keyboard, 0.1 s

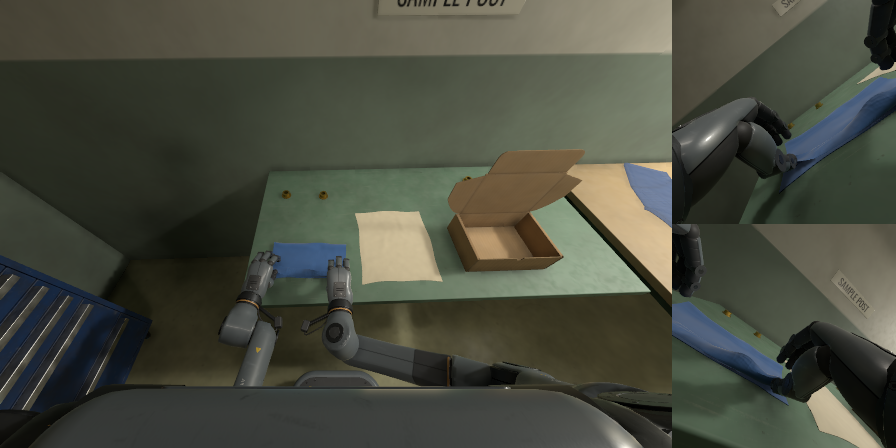R -4 654 319, 0 74 67, 3 -67 74, 24, tips 17 26 123, 25 67 124, 6 67 125, -14 68 121. L -198 654 337, 8 73 67, -8 68 -73, 24, tips 17 -27 123, 25 -67 125, 6 -67 124, -14 -67 121. Base. Head 0 52. Camera 692, 0 79 61, 100 0 0

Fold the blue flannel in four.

R> d1 r1 s6 k1 z11 thumb 0 -3 0 index 0 3 0 middle 0 3 0 ring 0 3 0 L> a1 r1 s5 k1 z11 thumb 0 3 0 index 0 -3 0 middle 0 -3 0 ring -1 -3 0
